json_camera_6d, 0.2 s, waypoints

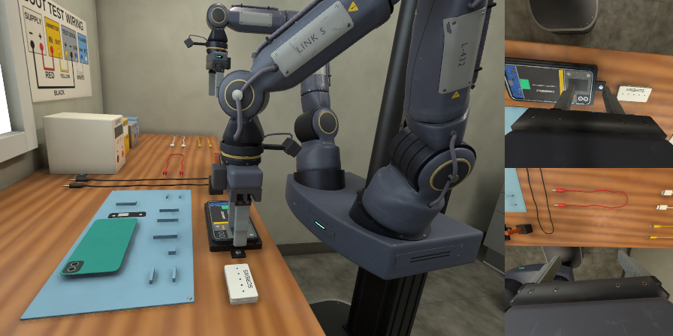R -123 -250 909, -7 96 27, -32 -28 90, 110. L -27 105 472, -7 96 27, 22 28 -94, 53. Camera 1085, 7 -96 -27
{"right": {"position": [-0.123, -0.250, 0.909], "rotation": [-0.944, 0.023, -0.329, -0.322, -0.280, 0.905], "gripper": 0.110}, "left": {"position": [-0.027, 0.105, 0.472], "rotation": [0.973, 0.006, 0.229, 0.219, 0.279, -0.935], "gripper": 0.053}}

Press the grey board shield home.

{"right": {"position": [-0.123, -0.250, 0.908], "rotation": [-0.944, 0.022, -0.329, -0.322, -0.281, 0.904], "gripper": 0.110}, "left": {"position": [-0.026, 0.110, 0.463], "rotation": [0.973, 0.007, 0.230, 0.219, 0.278, -0.935], "gripper": 0.053}}
